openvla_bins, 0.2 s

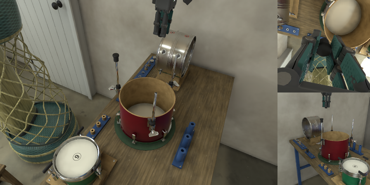R 91 -250 738, -7 70 71, -46 61 -64, 22. Base. Camera 1556, 2 -71 -70

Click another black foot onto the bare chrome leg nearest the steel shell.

161 140 120 128 130 126 1 128 128 128
